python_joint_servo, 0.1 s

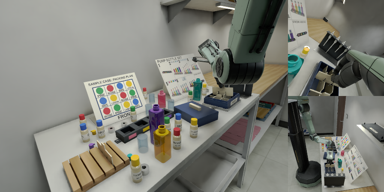R joints 25 13 89 -37 -77 52, 545 -348 116, -3 -15 -99, 21 -97 14, 0, tips 20 47 148, 23 64 150, 8 54 76, -13 52 67. Torso joints 786. Base. Camera -135 324 378, 91 -26 -33, -30 -95 -7
arm.servo_j([0.437, 0.232, 1.550, -0.652, -1.337, 0.908])
arm.gripper.move(0.000)
arm.move_thumb(0.020, 0.047, 0.148)
arm.move_index(0.023, 0.064, 0.150)
arm.move_middle(0.008, 0.054, 0.076)
arm.move_ring(-0.013, 0.052, 0.067)
torso.move(0.786)
base.move(0.000, 0.000, 0.000)

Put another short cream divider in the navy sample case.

arm.servo_j([0.450, 0.215, 1.567, -0.628, -1.305, 0.898])
arm.gripper.move(0.001)
arm.move_thumb(0.023, 0.056, 0.145)
arm.move_index(0.024, 0.054, 0.147)
arm.move_middle(0.008, 0.053, 0.077)
arm.move_ring(-0.013, 0.052, 0.068)
